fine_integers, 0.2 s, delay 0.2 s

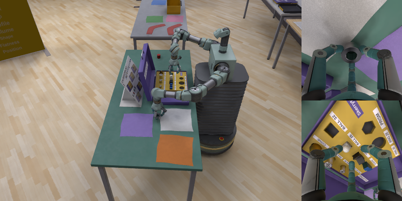R 432 -58 107, 0 0 -100, -32 95 0, 52, tips 0 -34 147, 29 17 147, -29 17 146. L 564 455 27, 0 0 -100, 27 96 0, 46, tips 0 30 146, 27 -16 146, -27 -15 146. Base. Camera 485 1786 1354, 7 -75 -66, -100 -7 -4
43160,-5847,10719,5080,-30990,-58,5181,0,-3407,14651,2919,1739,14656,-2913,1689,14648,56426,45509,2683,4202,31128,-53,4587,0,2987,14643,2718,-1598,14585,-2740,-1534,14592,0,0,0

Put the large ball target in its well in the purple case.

41399,-11369,11089,9262,-29982,8,5193,0,-3415,14648,2935,1738,14650,-2904,1711,14641,56426,45517,2762,4201,31130,-40,3125,0,1252,14021,566,-285,13512,-529,-360,13596,12,-13,0
